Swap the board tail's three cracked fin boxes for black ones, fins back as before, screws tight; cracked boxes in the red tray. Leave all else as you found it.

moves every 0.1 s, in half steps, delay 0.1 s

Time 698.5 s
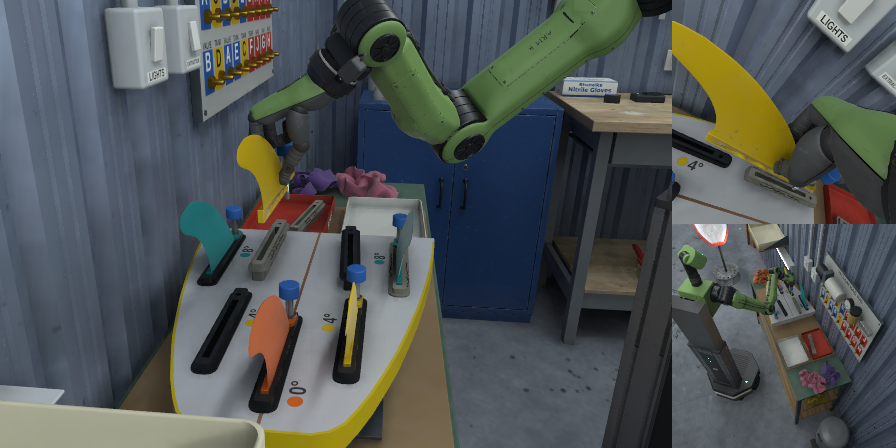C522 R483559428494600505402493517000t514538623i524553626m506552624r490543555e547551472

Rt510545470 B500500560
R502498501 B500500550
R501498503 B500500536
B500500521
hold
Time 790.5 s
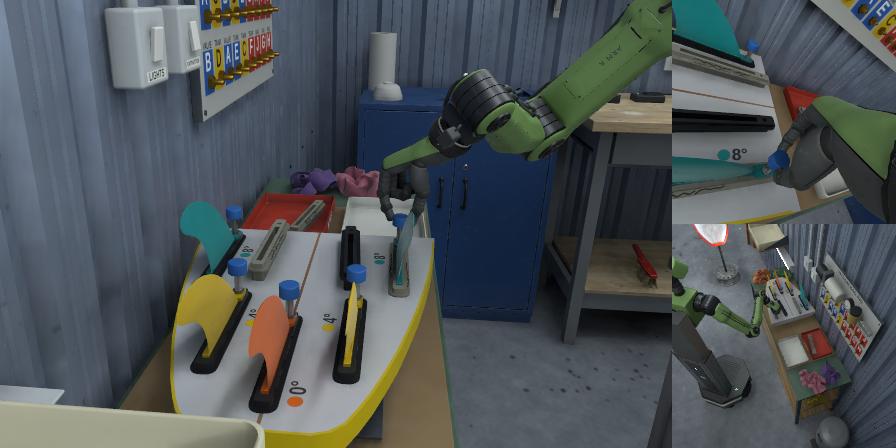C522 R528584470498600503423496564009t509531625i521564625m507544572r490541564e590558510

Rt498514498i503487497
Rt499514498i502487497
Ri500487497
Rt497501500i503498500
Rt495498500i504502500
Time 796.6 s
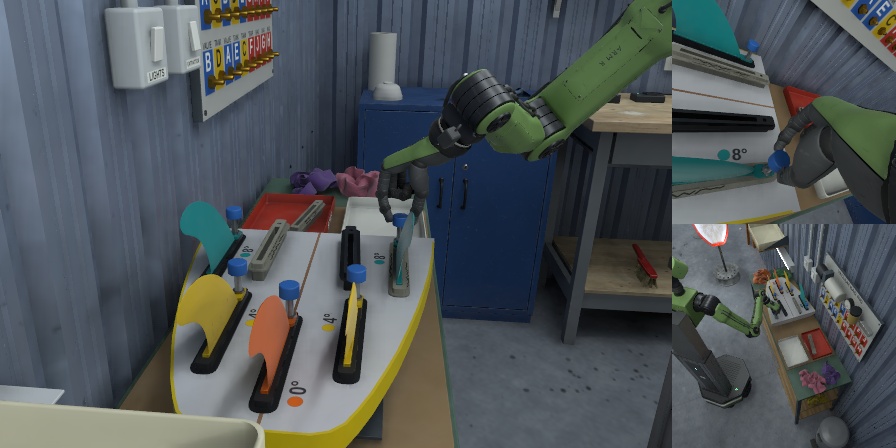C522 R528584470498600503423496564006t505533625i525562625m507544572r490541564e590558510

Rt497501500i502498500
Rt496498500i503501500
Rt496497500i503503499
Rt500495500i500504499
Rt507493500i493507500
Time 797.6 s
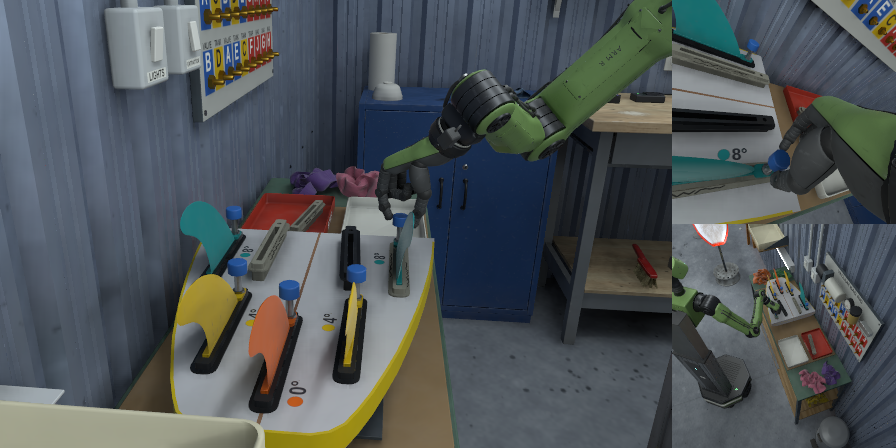C522 R528584470498600503423496564016t514525625i516569625m507544572r490541564e590558511

Rt499512498i501488498
Rt498510498
Rt498510498i503490498
Rt497511497i504489497
Rt496512498i504489497
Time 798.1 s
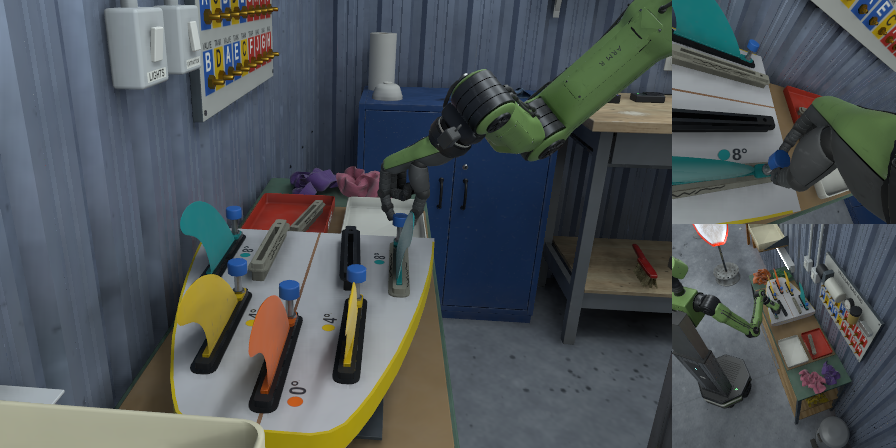C522 R528584470498600503423496564010t514529625i516565625m507544572r490541564e590558510

Rt496513498i504488497
Rt497514498i504488497
Rt498514498i503487497
Rt500514498i501487497
Rt496503500i502497500
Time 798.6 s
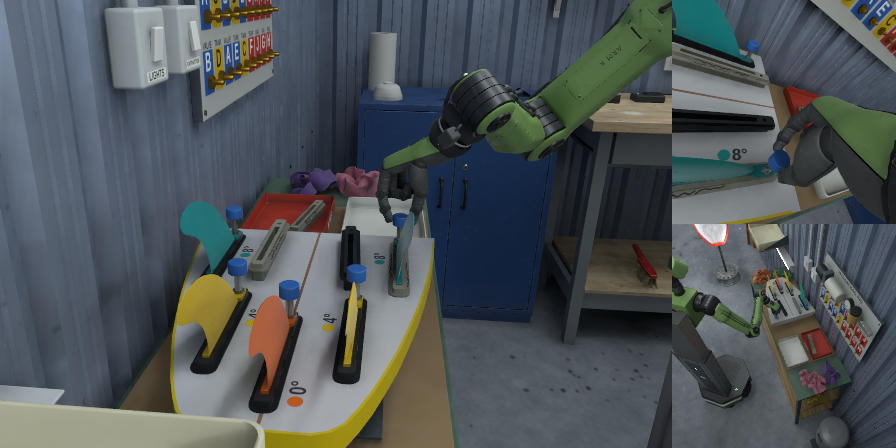C522 R528584470497600503423496564005t504533625i526562625m507544572r490541564e590558510

Rt496500500i503500500
Rt496498500i504502500
Rt498496500i501503500
Rt504493500i496506500
Rt511492500i489508500
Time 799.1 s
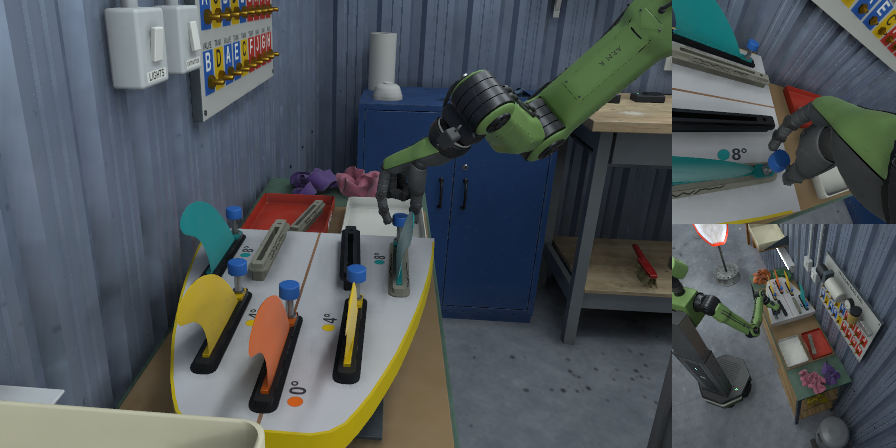C522 R528584470498600503423496564006t498532625i531562626m507544572r490541564e590558511

Rt514493500i486506500
Rt511497499i489502499
Rt506504499i495495499
Rt503510498i499490498
Rt502512498i501488498
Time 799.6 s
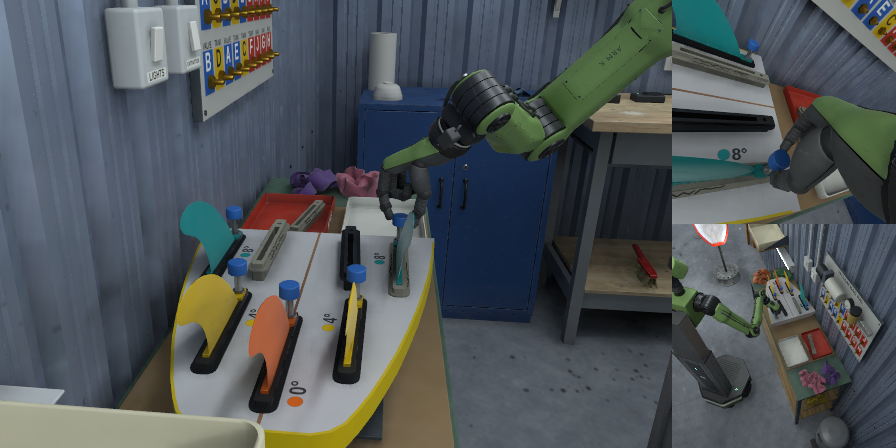C522 R528584470498600503423496564013t514528624i515566625m507544572r490541564e590558511

Rt499511498i502489498
Rt498510498
Rt497511498i503490497
Rt497511498i504489497
Rt497512498i505489497
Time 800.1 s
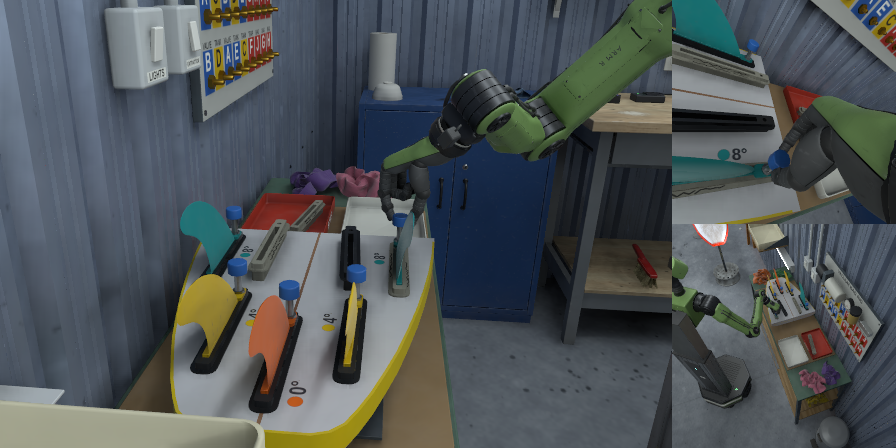C522 R528584470498600503423496564010t512529625i517565625m507544572r490541564e590558511

Rt497513498i505488497
Rt498514498i503487497
Rt499514498i501487497
Ri499488497
Rt497501500i503498500
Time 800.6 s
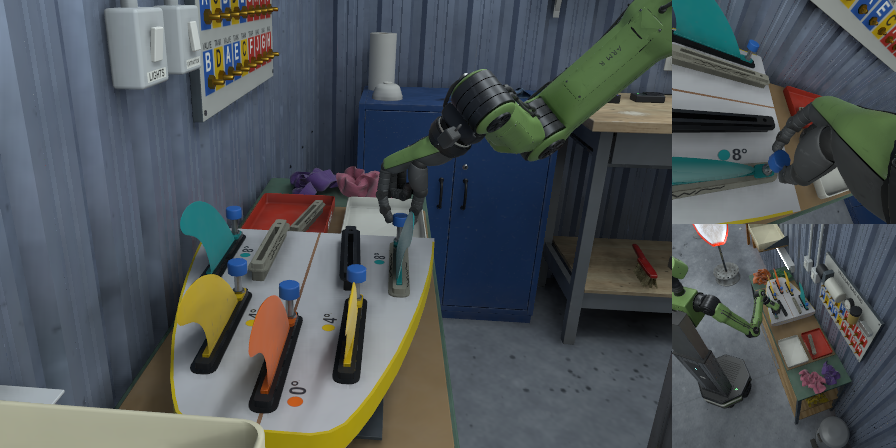C522 R528584470497600503423496564004t503534625i526561626m507544572r490541564e590558510

Rt495498500i504501500
Rt496497500i504502500
Rt501495500i499505500
Rt509493500i492507500
Rt514492500i487507500
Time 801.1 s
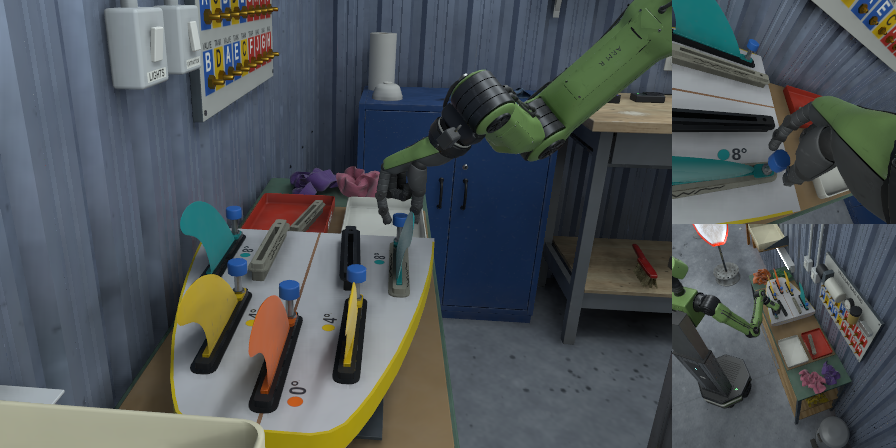C522 R528584470498600503423496564006t499532625i531563626m507544572r490541564e590558511

Rt513494500i487505500
Rt508501499i492498499
Rt504508498i498492498
Rt502512498i501487498
Rt499511498i502489498
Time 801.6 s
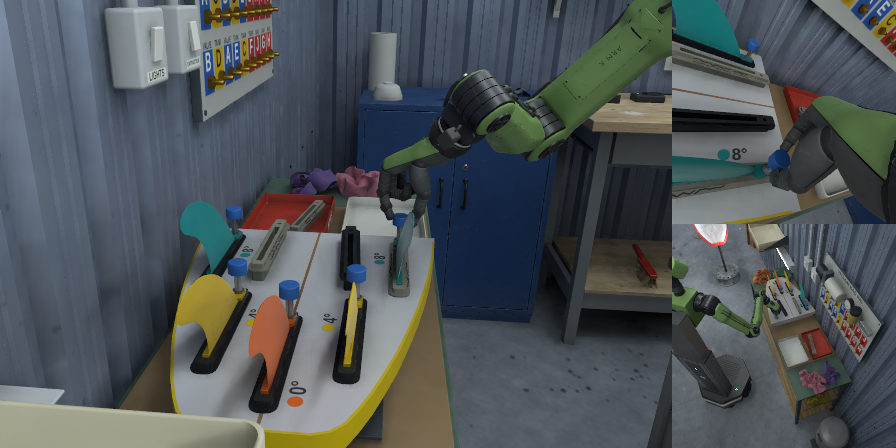C522 R528584470498600503423496564012t515528624i516566625m507544572r490541564e590558511

Rt498510498
Rt497511498i502490497
Rt497511498i504489497
Rt497512498
Rt497513498i504488497
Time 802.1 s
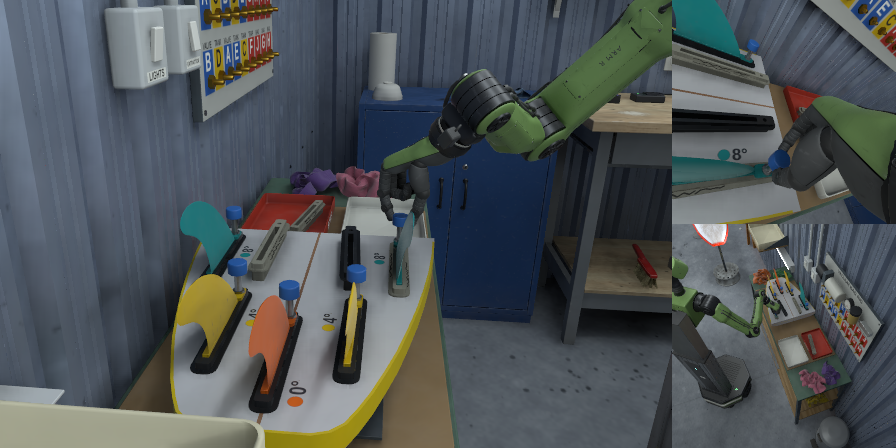C522 R528584470498600503423496564010t511530625i519564625m507544572r490541564e590558510

Rt497514498i503487497
Rt498514498i502487497
Rt500513498i501487497
Rt497502500i503497500
Rt496499500i504500500
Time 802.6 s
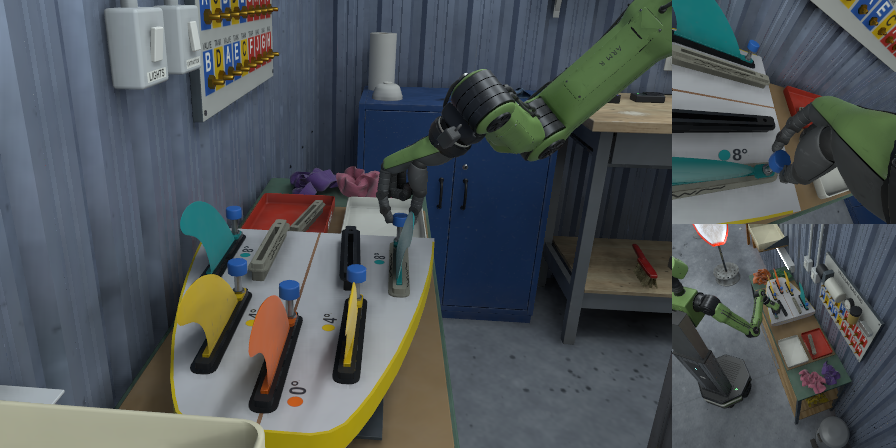C522 R528584469498600503423496564003t503535625i527561626m507544572r490541564e590558510

Rt495498500i504502499
Rt499496500i501504499
Rt506493500i495507500
Rt512492500i488508500
Rt514493500i486505500
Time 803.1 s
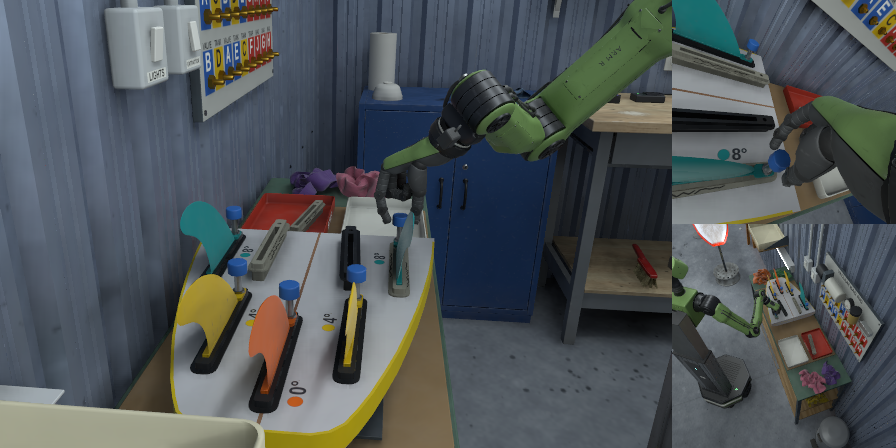C522 R528584470498600503423496564009t500531625i529565625m507544572r490541564e590558511

Rt510498499i490500499
Rt505505499i496494499
Rt502511498i500489498
Rt502512498i501488498
Rt499511498
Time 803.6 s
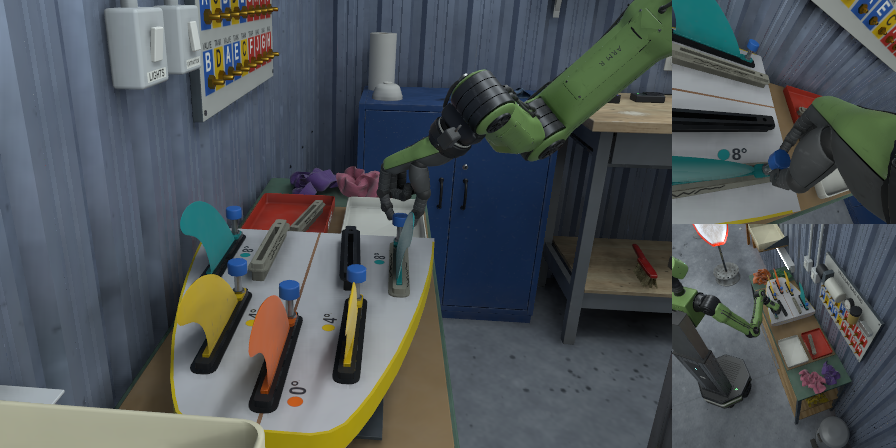C522 R528584470498600503423496564011t515528624i516565624m507544572r490541564e590558511

Rt498510498i503490498
Rt497511498
Rt496512497i504489497
Rt496513498i504488497
Rt497513498i505488497
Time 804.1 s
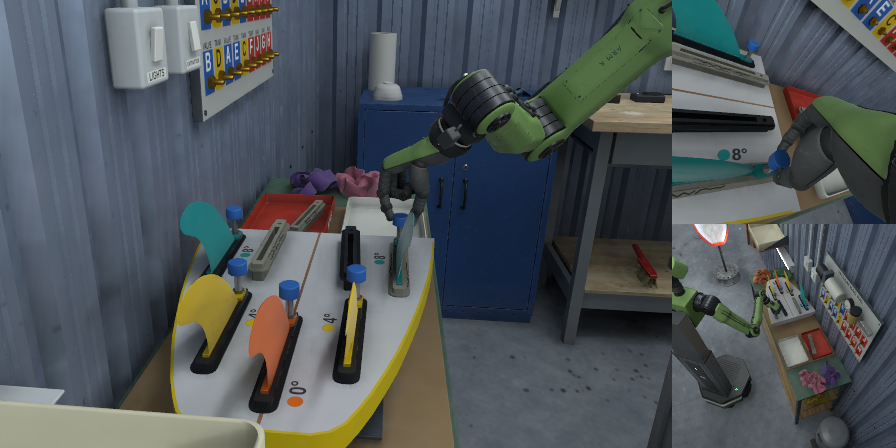C522 R528584470497600503423496564009t510530625i520564625m507544572r490541564e590558510

Rt498514498i503487497
Rt500514498i501487497
Ri499488497
Rt496501500i503499500
Rt495498500i505502500
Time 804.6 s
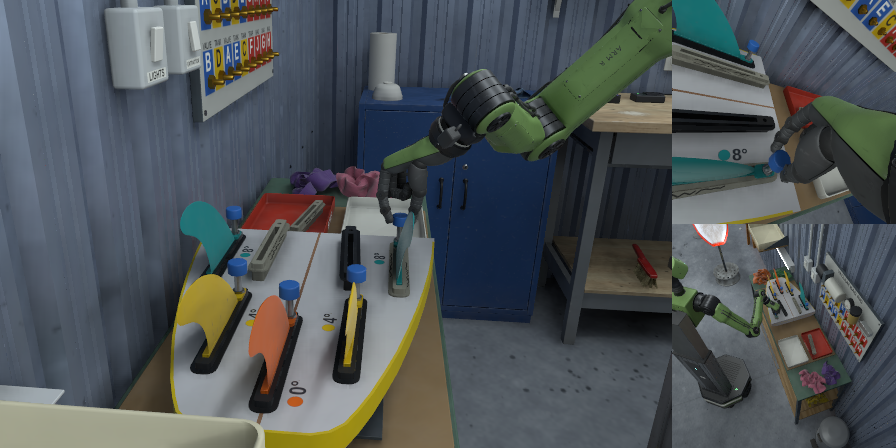C522 R528584470497600503423496564002t502535625i528560625m507544572r490541564e590558510

Rt496497500i503503500
Rt502494500i497506500
Rt510492500i490507500
Rt514492500i486507500
Rt513496499i489503499
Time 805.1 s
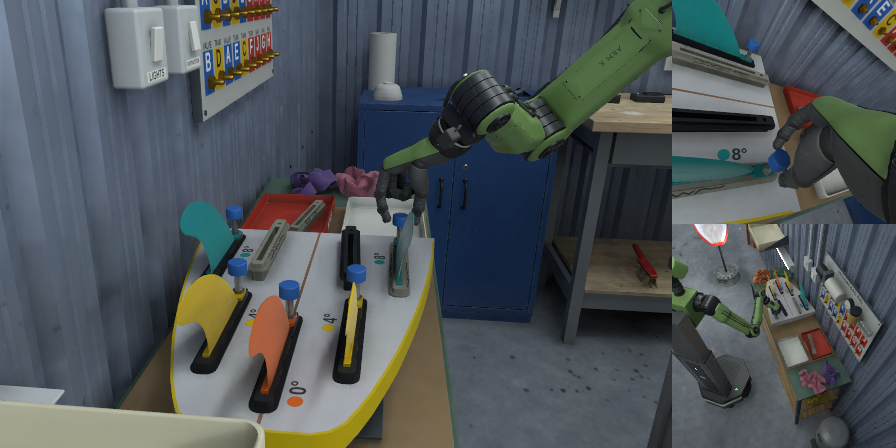C522 R528584470498600503423496564013t505528625i524567626m507544572r490541564e590558511

Rt507502499i494497499
Rt503509498i498491498
Rt501512498i500488498
Rt499511498i502489498
Rt498510498
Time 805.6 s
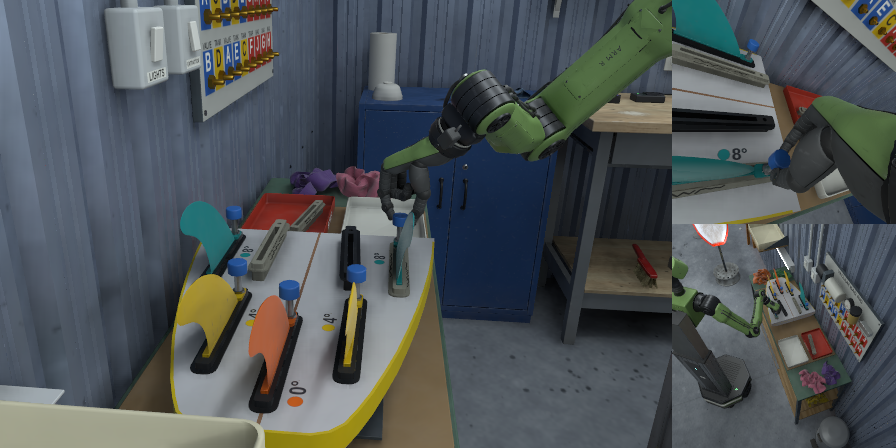C522 R528584470498600503423496564010t514529624i515565625m507544572r490541564e590558511

Rt497511498i503490498
Rt497511498i504489497
Rt497512498i505489497
Rt497513498i504488497
Rt498514498i503487497
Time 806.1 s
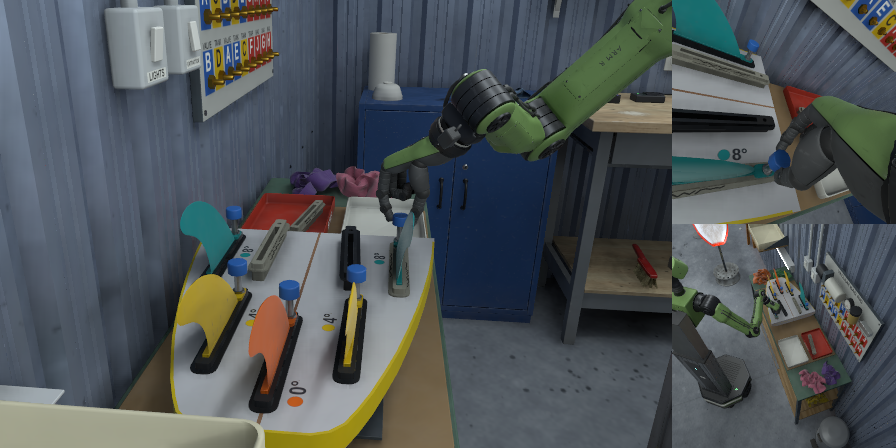C522 R528584470498600503423496564008t508531625i523563625m507544572r490541564e590558510

Rt499514498
Ri500487497
Rt497502500i503498500
Rt495499500i504501500
Rt495498500i503502500
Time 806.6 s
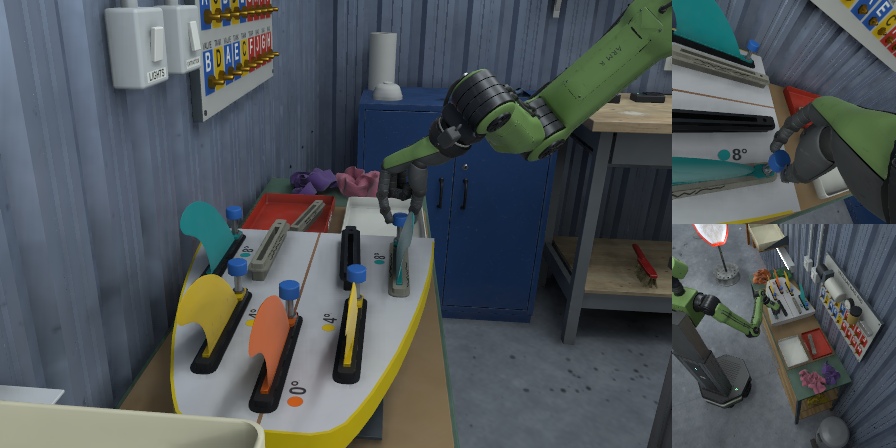C522 R528584470498600503423496564003t501535625i529560626m507544572r490541564e590558510

Rt500495500i500504500
Rt507493500i493507500
Rt513492500i487507500
Rt514494500i487505500
Rt509499499i492499499
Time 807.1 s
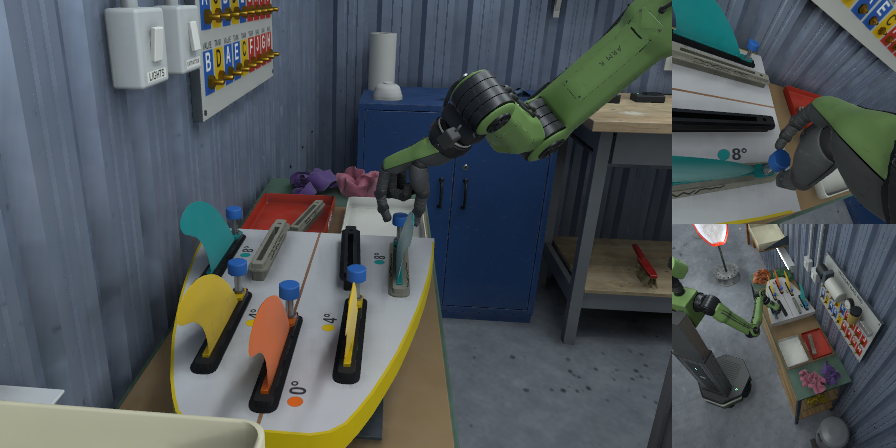C522 R528584470498600503423496564015t508527625i521569626m507544572r490541564e590558511

Rt505506499i497493499
Rt502512498i500488498
Rt499512498i501489498
hold
Rt498511497i503490497
